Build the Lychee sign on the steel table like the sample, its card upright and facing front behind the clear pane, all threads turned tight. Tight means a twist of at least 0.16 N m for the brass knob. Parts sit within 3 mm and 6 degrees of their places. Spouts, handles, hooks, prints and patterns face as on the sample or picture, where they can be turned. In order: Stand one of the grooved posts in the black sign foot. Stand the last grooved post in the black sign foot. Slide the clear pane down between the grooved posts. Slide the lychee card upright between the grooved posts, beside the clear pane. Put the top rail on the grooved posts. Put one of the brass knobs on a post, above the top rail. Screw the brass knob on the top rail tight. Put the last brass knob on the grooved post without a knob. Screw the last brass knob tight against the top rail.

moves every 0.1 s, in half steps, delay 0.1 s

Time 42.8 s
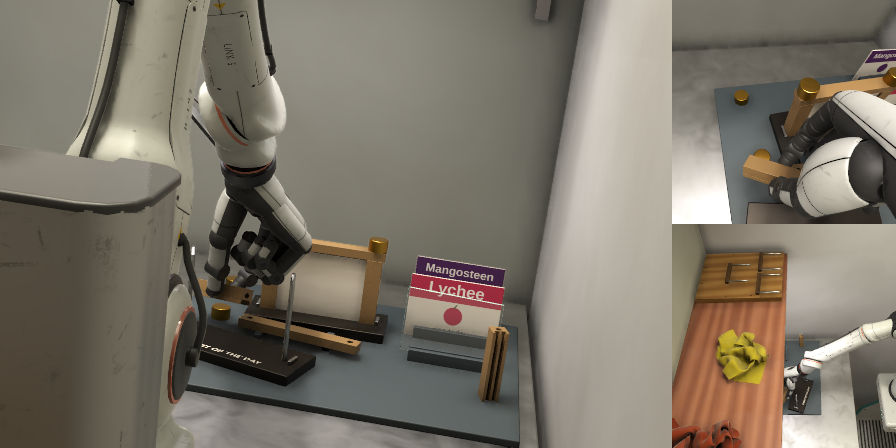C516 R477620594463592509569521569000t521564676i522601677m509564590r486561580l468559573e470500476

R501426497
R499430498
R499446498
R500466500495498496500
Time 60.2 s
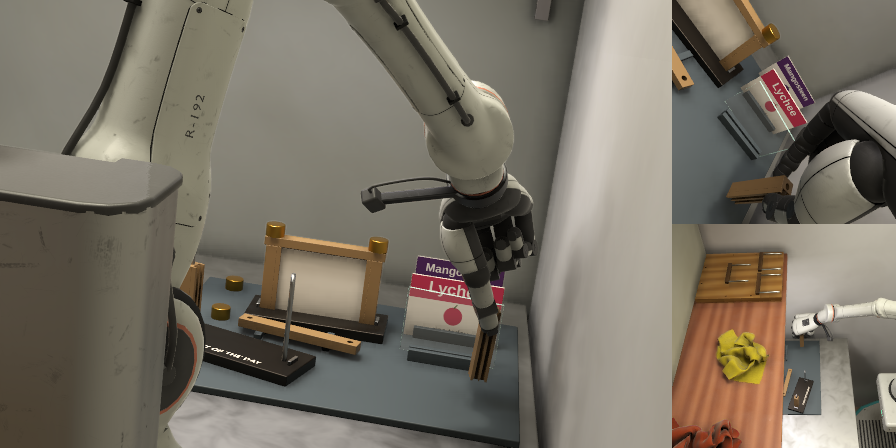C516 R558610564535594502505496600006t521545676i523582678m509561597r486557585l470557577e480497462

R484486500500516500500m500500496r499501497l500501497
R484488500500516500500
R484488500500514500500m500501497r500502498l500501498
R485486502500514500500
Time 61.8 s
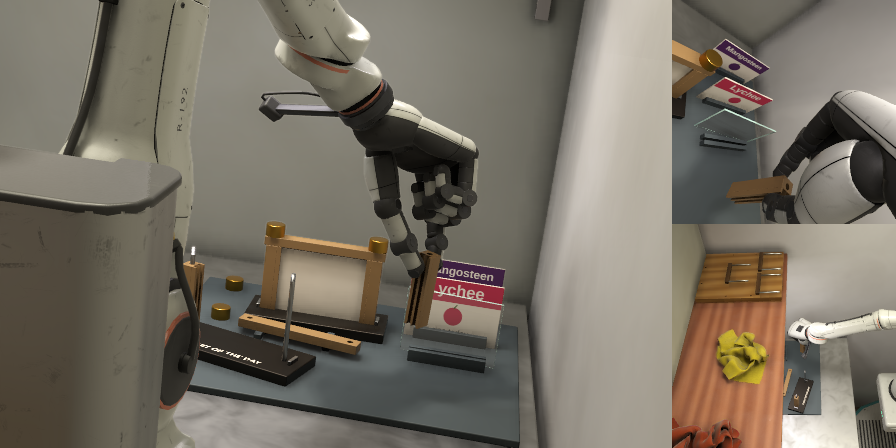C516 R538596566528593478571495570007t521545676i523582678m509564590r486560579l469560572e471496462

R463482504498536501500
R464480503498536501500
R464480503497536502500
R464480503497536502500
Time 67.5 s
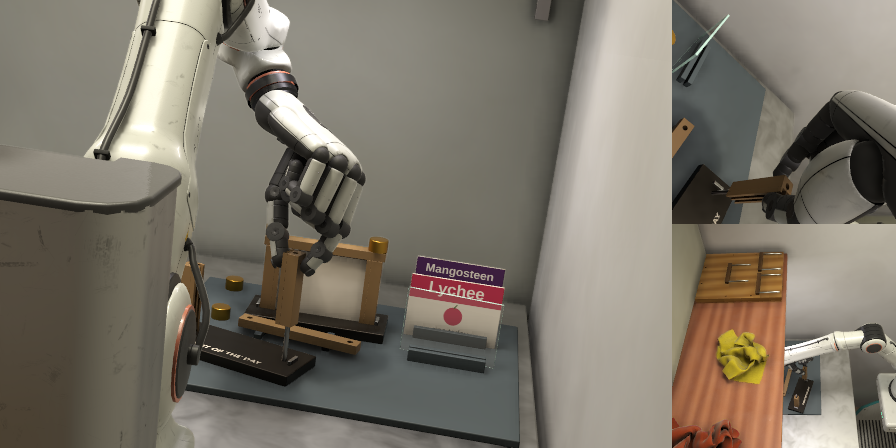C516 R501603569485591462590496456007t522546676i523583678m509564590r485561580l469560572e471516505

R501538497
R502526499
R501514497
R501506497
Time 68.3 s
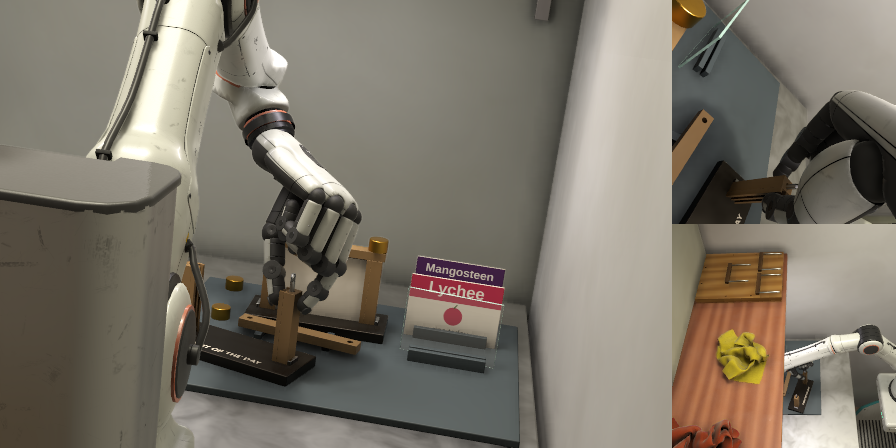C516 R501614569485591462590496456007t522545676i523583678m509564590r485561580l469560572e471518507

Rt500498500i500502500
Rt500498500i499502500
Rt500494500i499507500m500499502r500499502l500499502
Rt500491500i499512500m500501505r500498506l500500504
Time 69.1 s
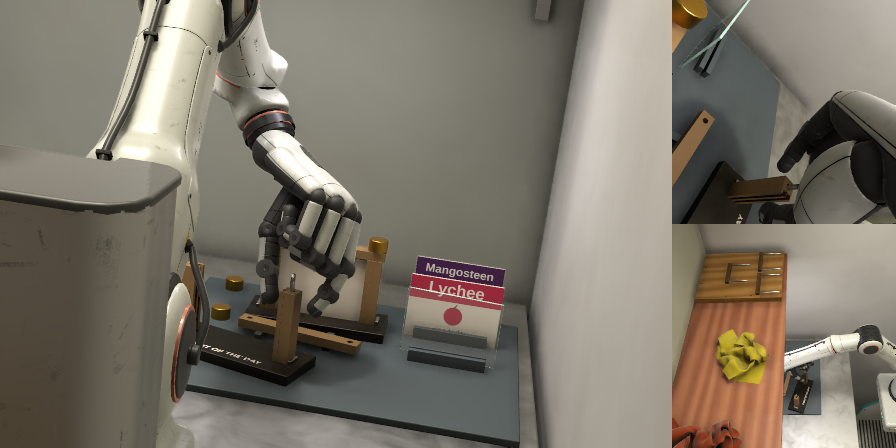C516 R501614569485591462590496456024t521535676i522597678m509563597r485558588l469557579e471518507

R501490497m499499507l500500502
R501478497m500500503r500500503l501500502
R501464497m500500503l501500502
R501452497l501500502
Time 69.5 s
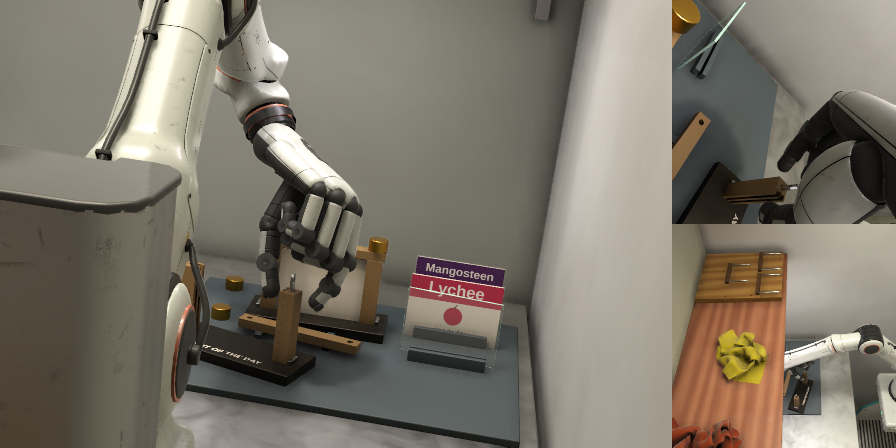C516 R501611569485591462590496456023t521535676i522598678m509561604r486557593l469556582e471518506

R502448499l500499501
R499456498l500499501
R499468498
R501482497
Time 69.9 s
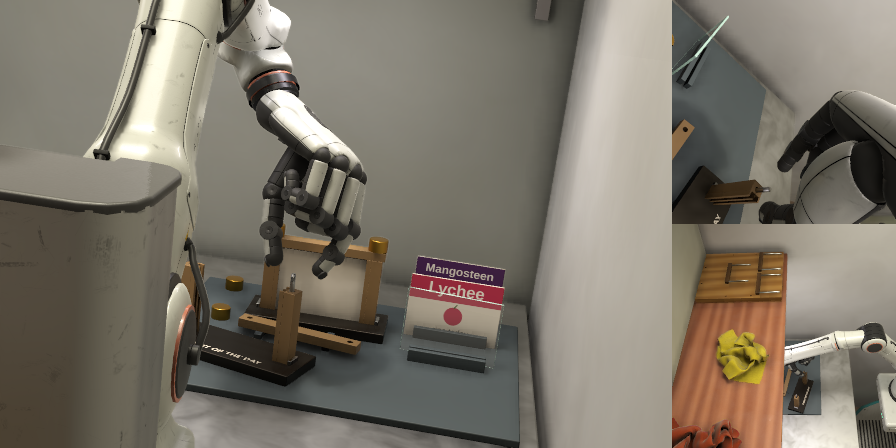C516 R501601569485592463590497456023t521535676i522598678m509561605r486557594l469556584e471516504

Rl501500501
hold
hold
hold
Rt500499500i500501500
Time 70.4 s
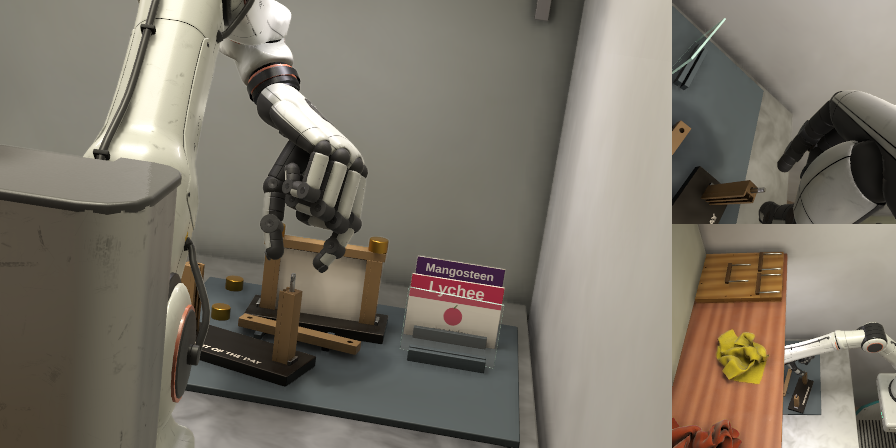C516 R501599569485591462590496456023t521535676i522598678m509561605r486557594l470556585e471515503

Rt500491502i501512502m499501511
Rt500474503i502524503m498510538
Rt500459501i506537501m497546565
Rt501465498i508533498m499579558
Rt500473496i509522497m500574532
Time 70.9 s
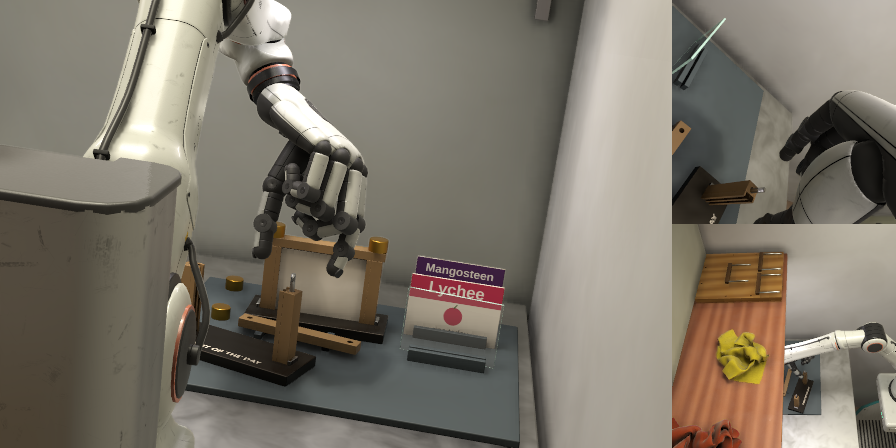C516 R501599569485591462590496456065t521511680i524623681m507572646r486557594l470556585e471515503

Rt500487497i506513497m504544507
Ri503507498m503517499
Rm502506500
Ri500499500m501500500
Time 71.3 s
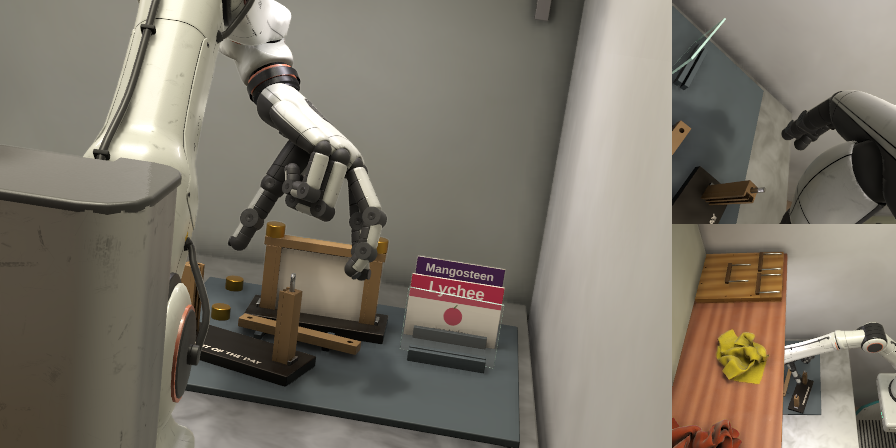C516 R501599569485591462590496456136t521484675i533648677m509646678r486557594l470556585e471515503

R502498499500498500500t500506501i500495500m500492500
R505498501502494499500t500511501i501491500m500488500
R512498505503488498500t500515501i501493499m500488500
R517500506503482498500t500513500m500488500
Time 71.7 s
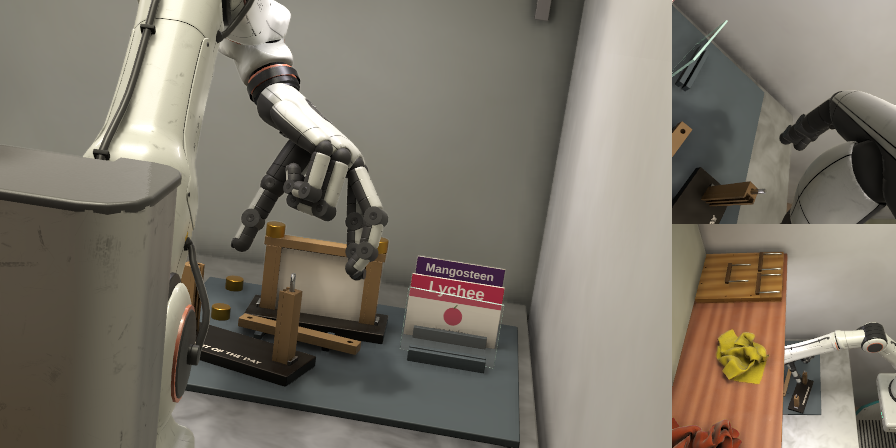C516 R502599570486592462591496458128t522490676i533639680m509641678r486557594l470556585e471515503

R523502507506476499500t500512500i500495499m500488500
R526500508508472498500t500513500i500490500m500488500
R529500510508470498500t500513500i500489500m500488500
R530500512508468498500t500512500i500489500m500488500
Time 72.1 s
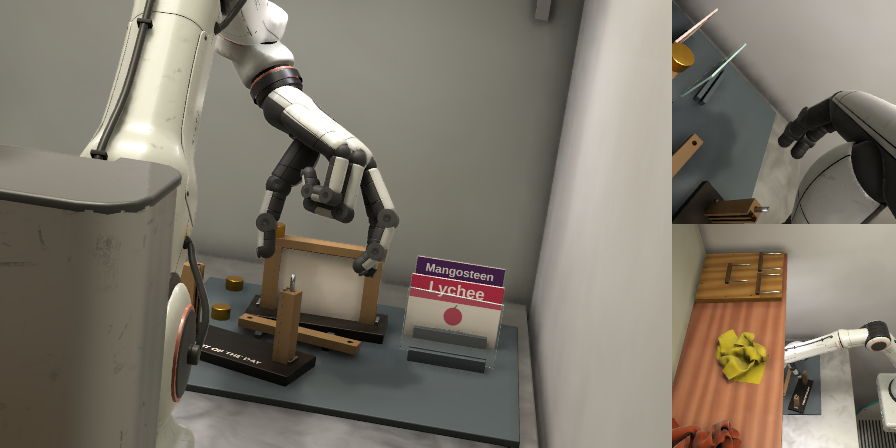C516 R507600572494593464596496474100t522507677i534630678m509626678r486557594l470556585e470512499

R532500511508466498500t500510500i500489500m500488500
R532500511511466498500t500510500i500489500m500488500
R532502511512466500500t500509500i500489500m500488500
R532502511512464500500t500509500i500488500m500488500
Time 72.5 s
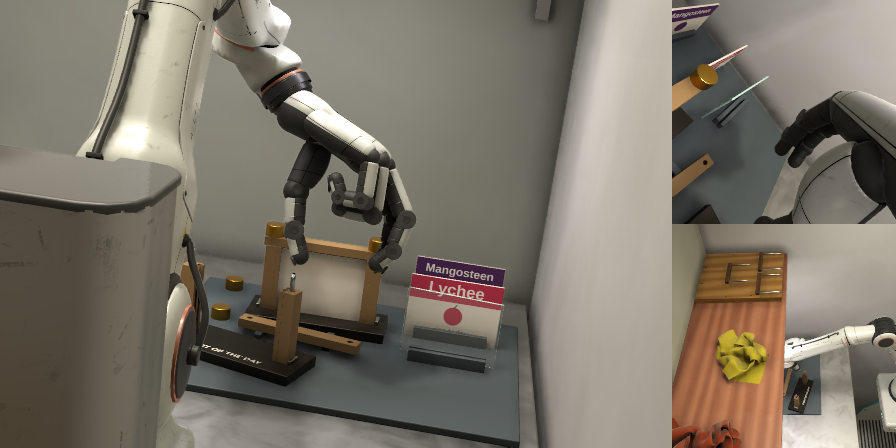C516 R514601575503595468600497499071t522521677i534615678m509611678r486557594l470556585e471508493

R534500510509464499500t500509500i500488500m500488500
R536500509510466501500t500509500i500487500m500488500
R535500512510466501500t500509500i500487500m500488500
R534500510510466501500t500510500i500487500m500494500
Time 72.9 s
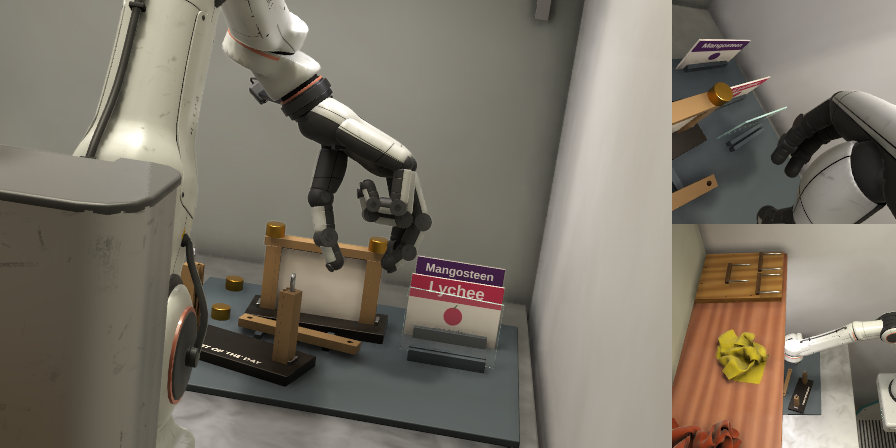C516 R522602578509596475597497526045t522532677i534600678m509596678r486557594l470556585e472503485

R534502510511464503500t500510500i500493500m500495500
R536500509511464503500t500502500i500498500m500499500
R537500511509466504500t500502499i500497499m500496499r500500499l500500499
R537502511509466504500t500501500m500499500r501500500l501500500
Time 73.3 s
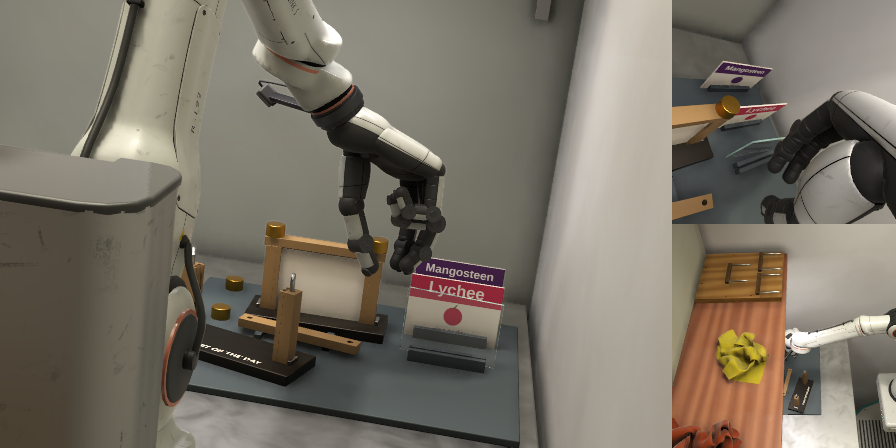C516 R530603582513598484586497550025t522542677i534589678m509588678r486557594l470556585e474501478

R537502511509464504500t500504500
R536502509509464507500
R536502509509466507500m500499499r499500500
R539502511509466507500t500505499i499497500m500497499r499500497l500500498
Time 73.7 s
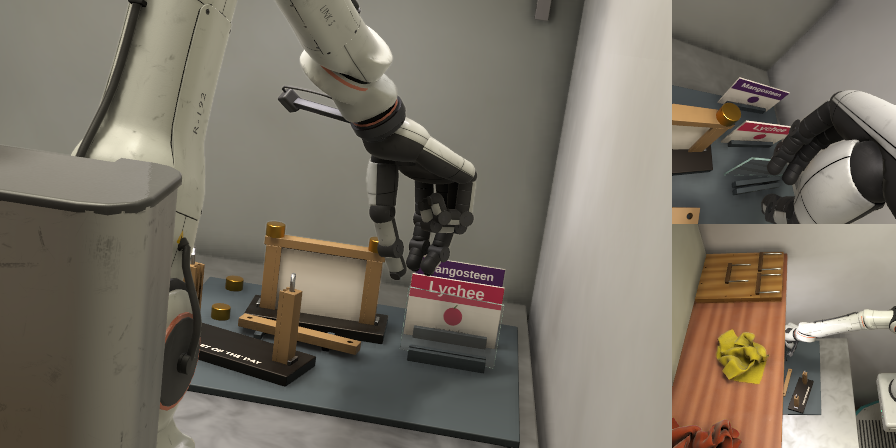C516 R537604585511599492570498571021t522544677i534586678m509587678r487557594l470556585e477500474

R537502511508468505500t500501500i500500501m500499500r499500500l499500500
R533502508506472506500t500504499i500499500m500499500r500500499l500500499
R529502506506474506500t499499500i500502500m500502500r500500502l500500501
R530502508506474506500i500501500r500500501
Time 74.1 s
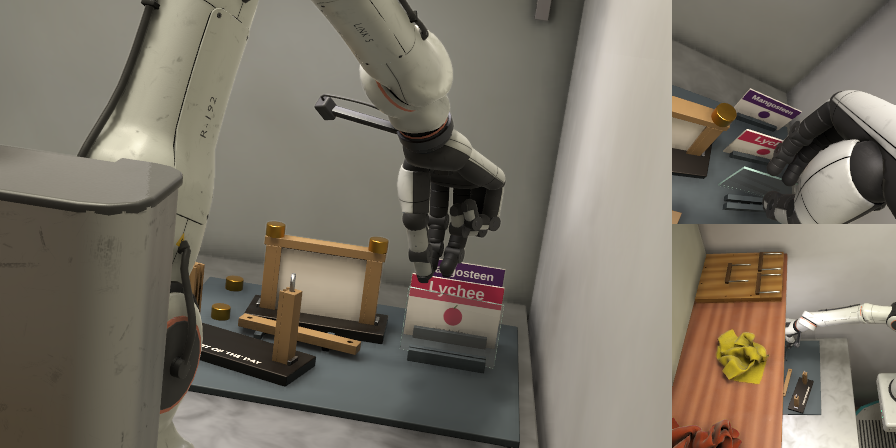C516 R544605588508600498551498586017t522547676i534585678m509585678r486557593l469556584e482501475

R528504509505476504500t500498501
R527506510505476504500
R526508508504476507500m500500501
R523506507504478507500
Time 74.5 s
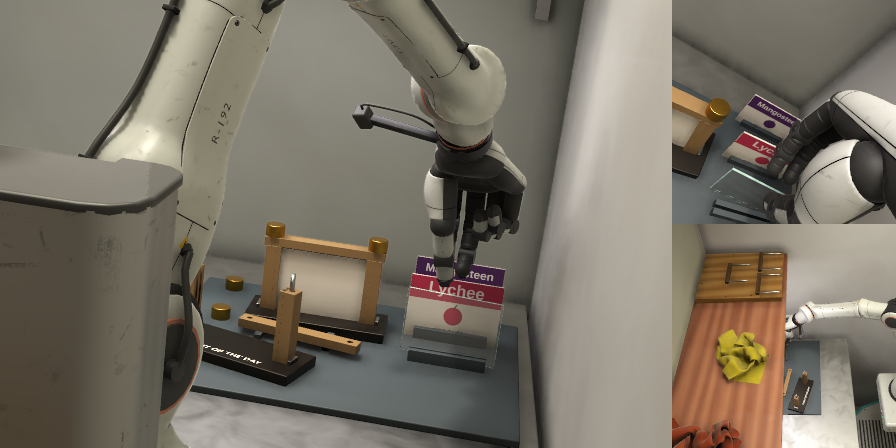C516 R550606591504600502533497594019t521546677i534587678m509586677r486557594l470556585e488503478

R514506503503484505500
R505504501502492503500
hold
R499498498502500499500
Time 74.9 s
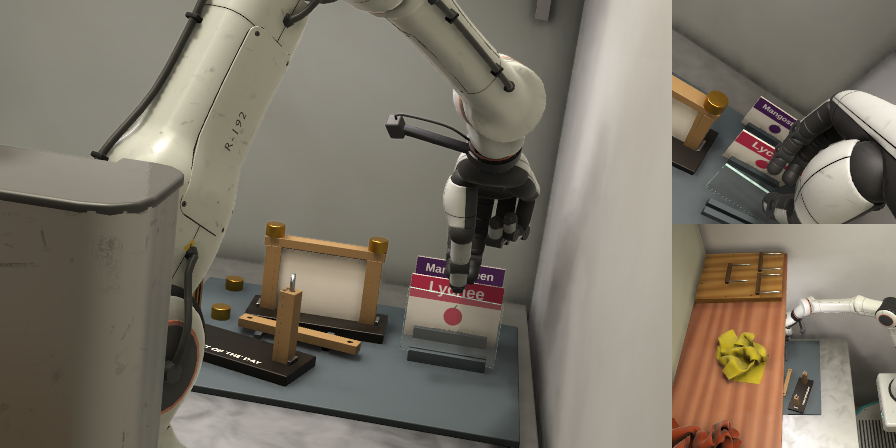C516 R554608593500600504522496598019t521546677i534587678m509587678r486557594l470556585e493506481

hold
hold
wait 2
R496498498
hold
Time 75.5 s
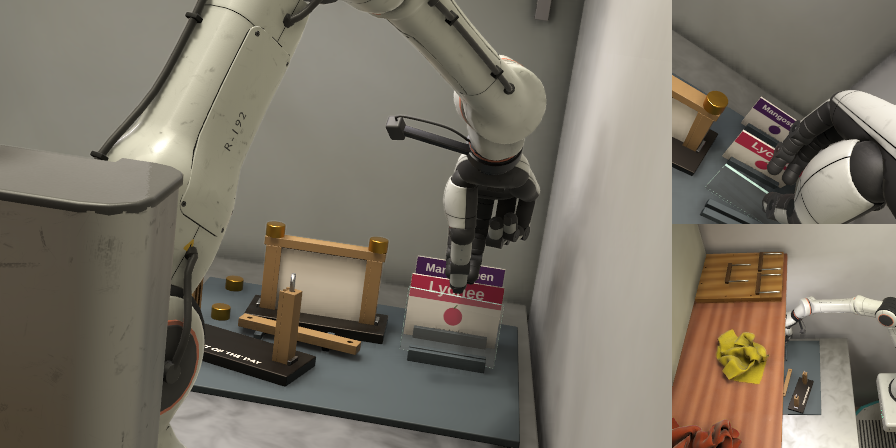C516 R554608593501600504522496598019t521546677i534587678m509586678r486557594l470556585e493506481

hold
R498498497
hold
R499500498
R499508498
R498518497
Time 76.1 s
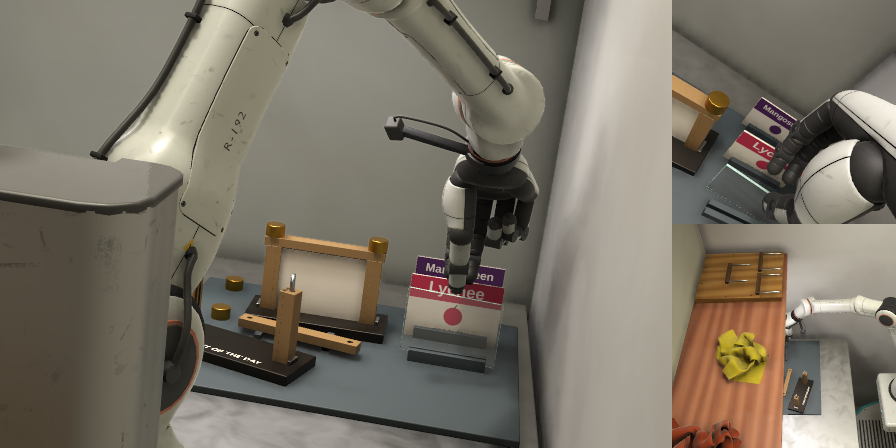C516 R553608593501600504522496598019t522546677i534587678m509586678r486557594l470556585e493506480

R498530497498502501500
R499536498t500503500i500497500m500497500
R499530498t500506500i500495500m500494500
R499520498i500494500
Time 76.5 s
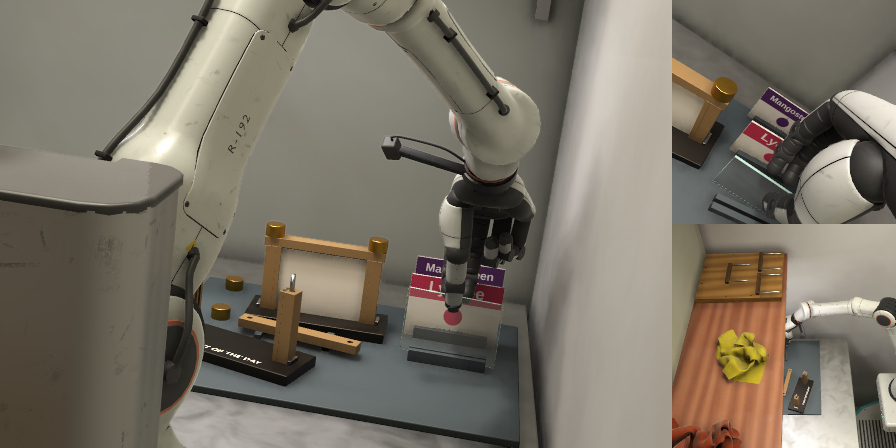C516 R553616592500600503522497597017t522547677i534585678m509585678r486557594l470556585e494507482

R499508498t500505500i500494500m500494500
R499502498t500505500i500494500m500494500
Rt500505500i500494500m500494500
Rt500505500i500494500m500495500
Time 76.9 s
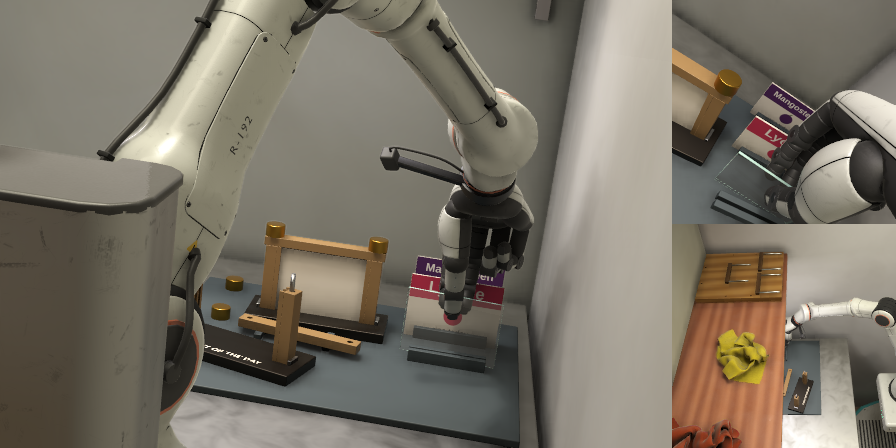C516 R553618593500600504522497597002t522554677i534578678m509577679r486557594l470556585e495508483

Rt500502499i500498499m500498499
Rt500506497i499498498m499498498r500500497l501500498
Rt500508497i499498498m499498498r500500496l501501496
R499488498i499497499m500496498r500500496
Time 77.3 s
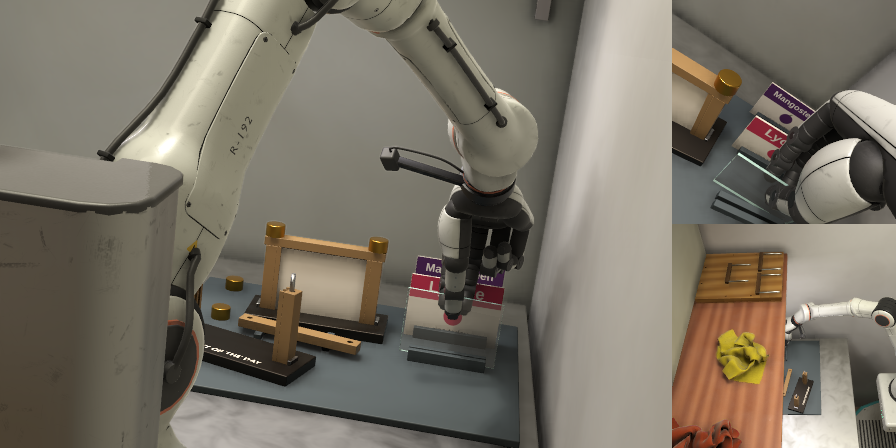C516 R553618593500600504522497597000t522555676i534576678m509576678r486557592l470556584e495508483

R498476497i499496499r500500496l501501496
R495464496r500500496l501501497
R491458496r500501496l500501497
R474452492500502500500t501507498r500501496l500501497
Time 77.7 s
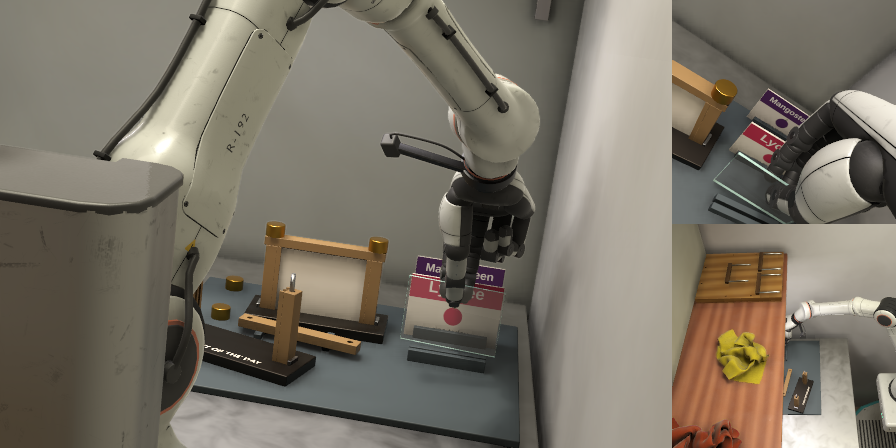C516 R553613592500600504522496597000t521555677i534576678m509575678r486557587l470557579e494507482

R455450487501504502500
R433450482501506502500r500501497l500501497
R418450476499506503500
R410450474498506501500
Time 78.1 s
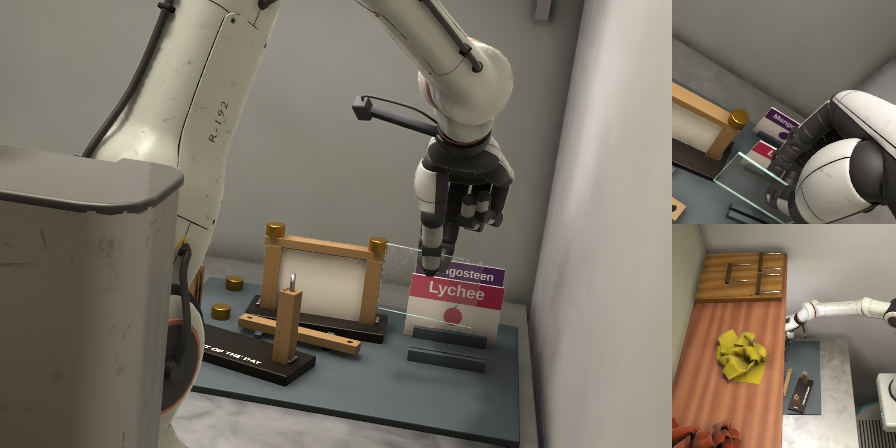C516 R541602589500600505526496596000t522555677i534576678m510575678r486558583l469559575e486502475

R410454474498506501500r499502498
R410456474498506504500
R410458474499506505500
R407460474498506504500
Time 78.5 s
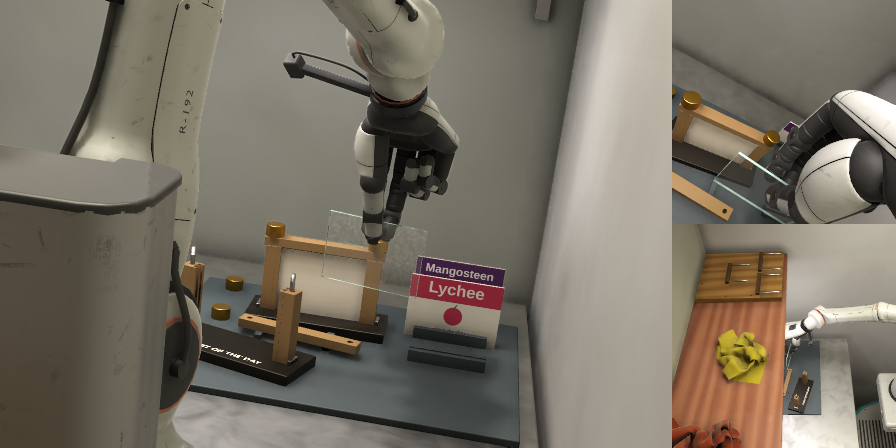C516 R522592584499600505531496595000t522555677i534576678m510575678r485560582l469559574e475496462

R407462474498506504500
R406462475499506503500
R409466475499504503500
R411472476498504504500
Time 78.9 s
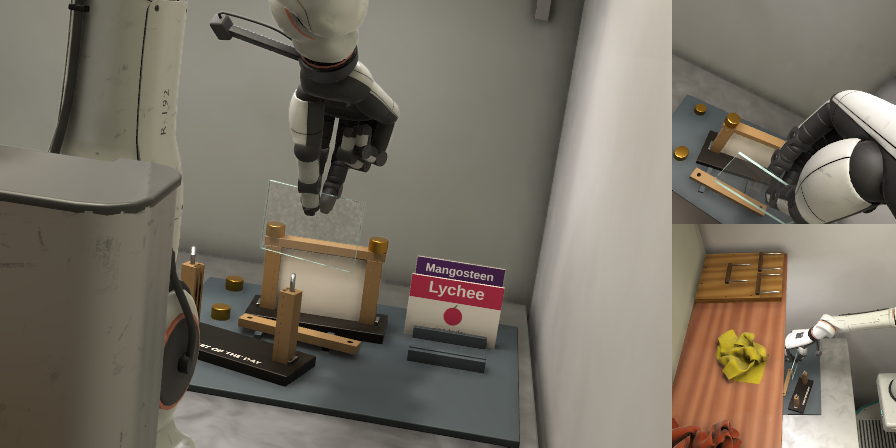C516 R502584579498600505536496593000t522555677i534576678m510575678r485560581l469559574e467495449

R419478478498506504500
R439492483
R459504490499502503500
R478514494
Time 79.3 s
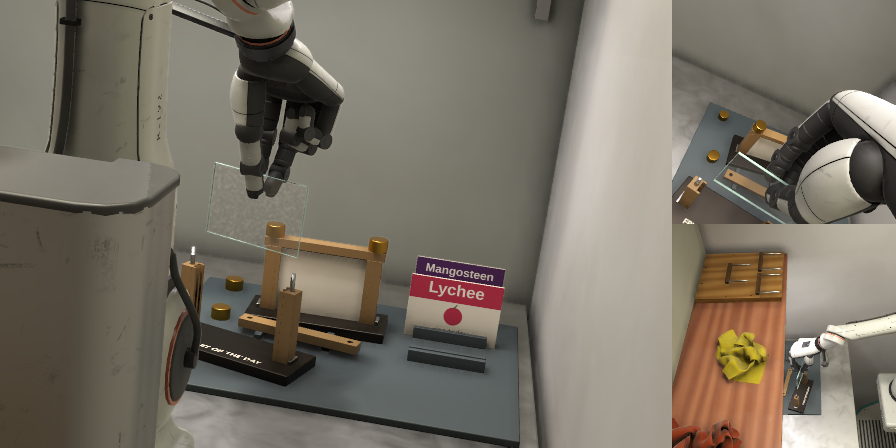C516 R486581574497600505539497592000t522555677i534576678m510575678r485560581l469559574e465495439

R492518498
R499512498
R501504497499500503500
hold
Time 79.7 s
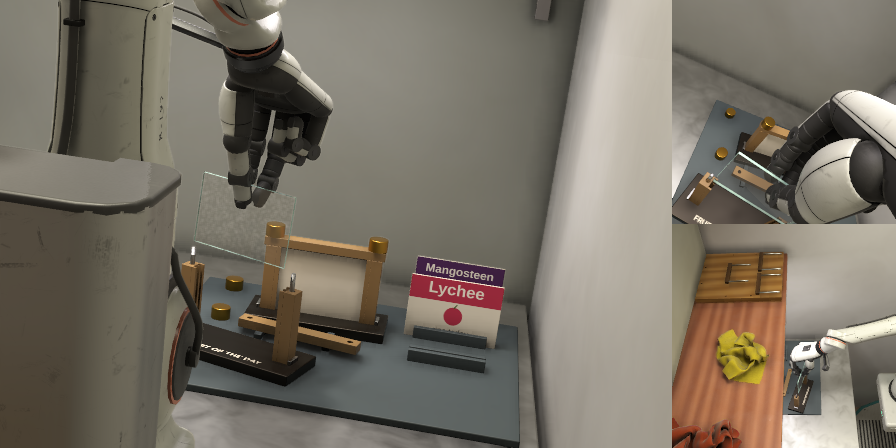C516 R484584574496600505539497592000t522555677i534576678m510575678r485560581l469559574e466495439

hold
hold
hold
R503498501
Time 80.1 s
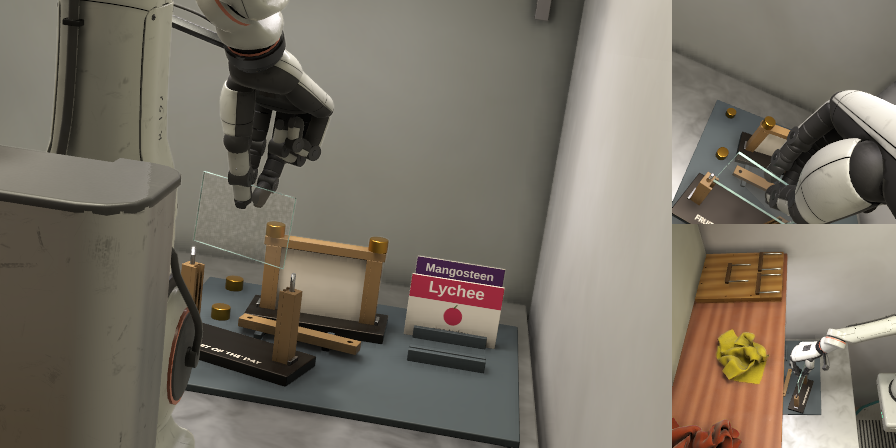C516 R484584574495600504540498592000t522555677i534576678m510575678r485560581l469559574e466495439

hold
hold
R502498499
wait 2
R502506499502500499500
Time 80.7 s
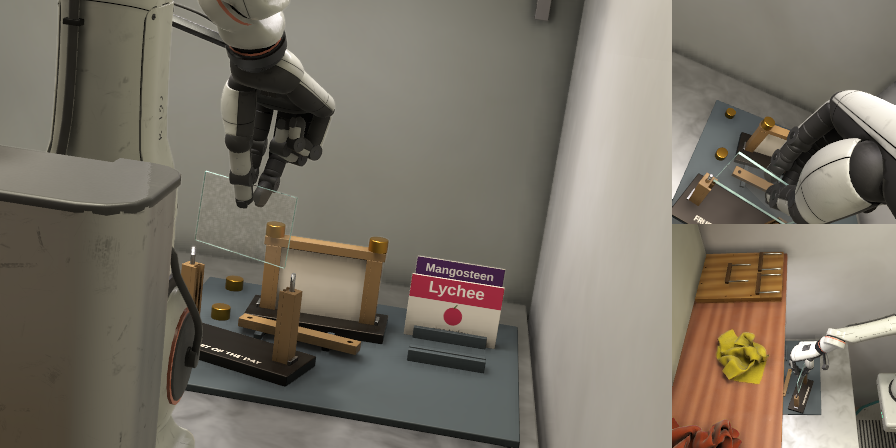C516 R484584574495600504540498592000t522555677i534576678m510575678r485560581l469559574e466495440

R502512499
R502520499503502498500
R503522501
R502520499
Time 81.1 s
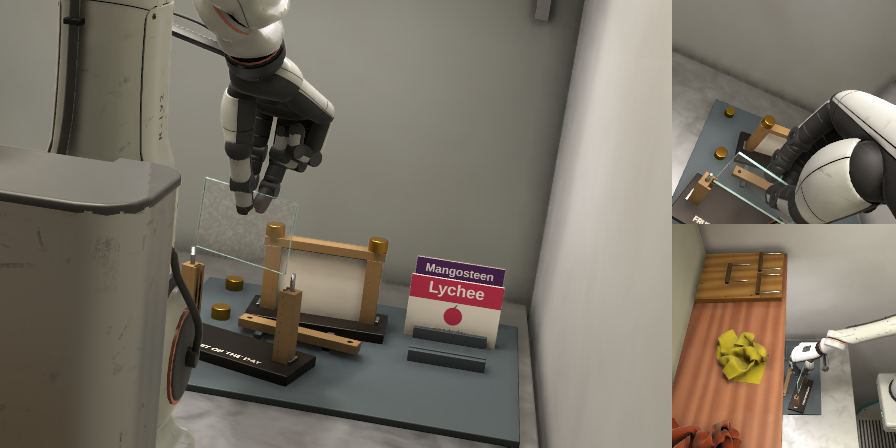C516 R485587574496600506540496591000t522555677i534576678m510575678r485560581l469559574e466495440

R502514499502500499500
hold
R499502498
hold
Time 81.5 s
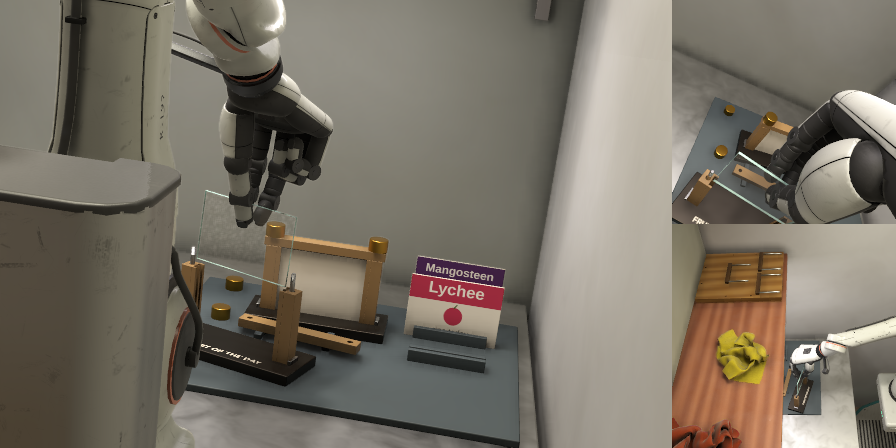C516 R485590575497600507540495591000t522555677i534576678m510575678r485560581l469559574e466495441

hold
hold
hold
R501502497
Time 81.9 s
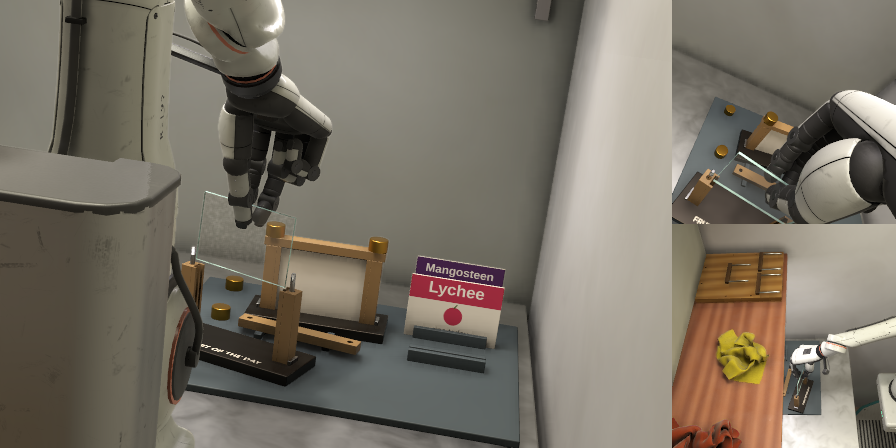C516 R485590574497600507540495591000t522555677i534576678m510575678r485560581l469559574e466495441

R501506497
R502506499
R502506499
hold
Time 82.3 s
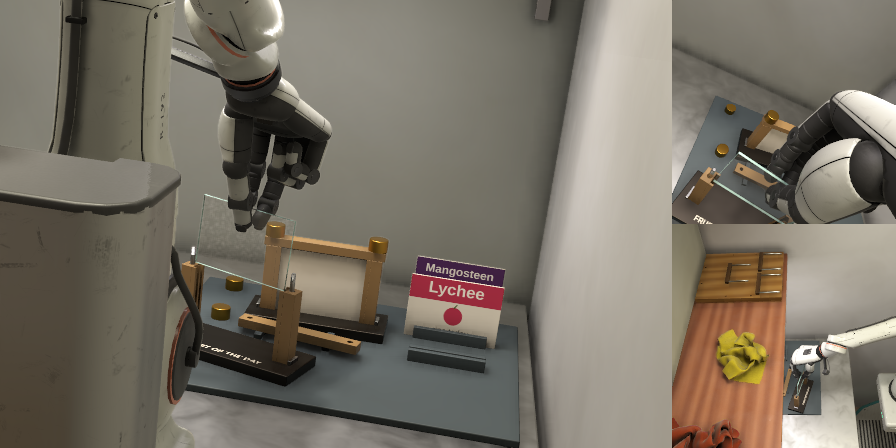C516 R485591574497600507540495591000t522555677i534576678m510575678r485560581l469559574e466495441

R502502499
R500502500498500497500
R497506499497500495500
R494506501497500495500
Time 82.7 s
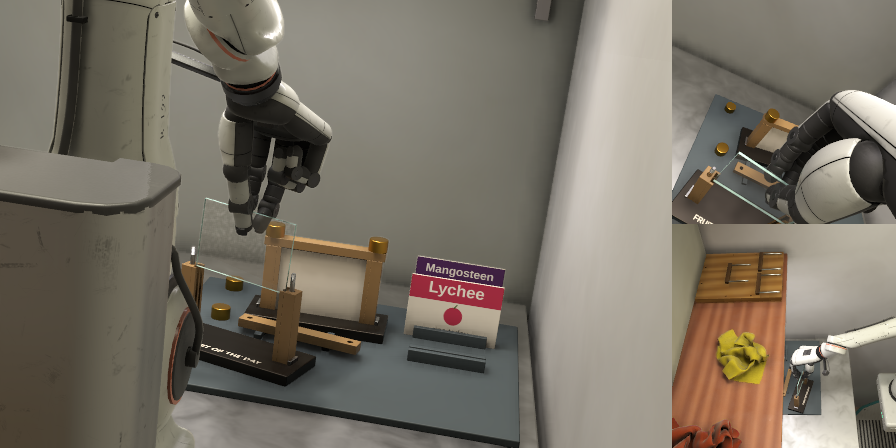C516 R485593574498600506540495591000t522555677i534576678m510575678r485560581l469559574e466495442

R494506501497500495500
R498504501
hold
hold
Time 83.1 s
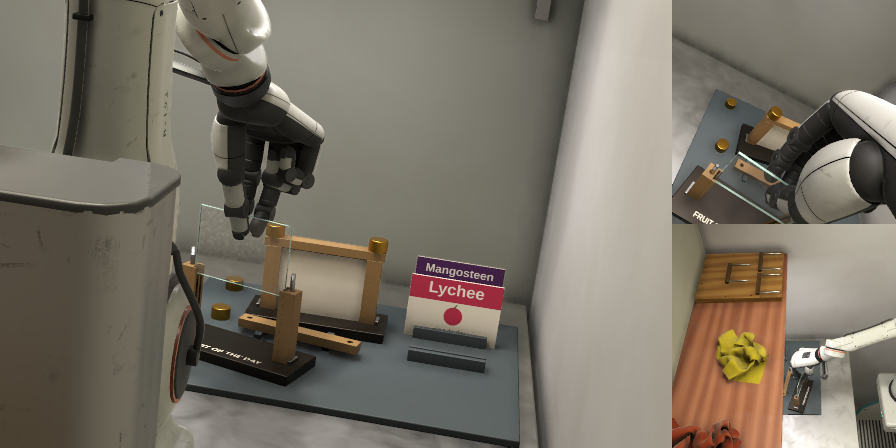C516 R484594575502600504540495591000t522555677i534576678m510575678r485560581l469559574e466495443

R499498498
R499500498
R499510498
R501524497
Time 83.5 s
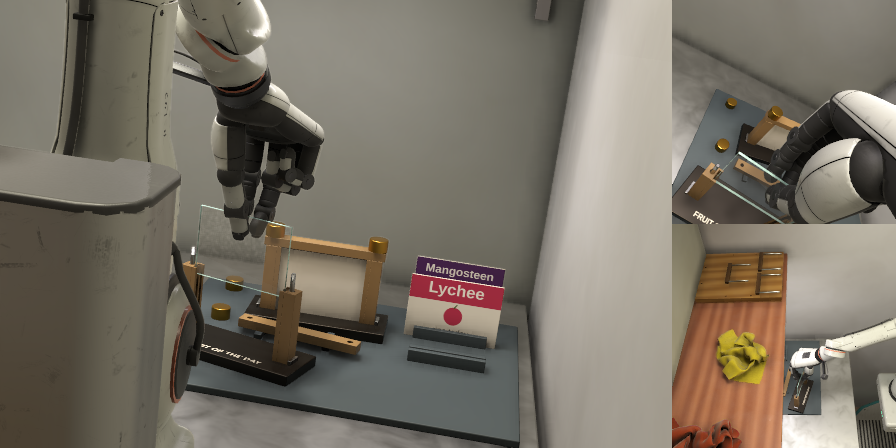C516 R484594575502600504540495591000t522555677i534576678m510575678r485560581l469559574e466495443

R502540499
R502550499
R502556499
R502554499
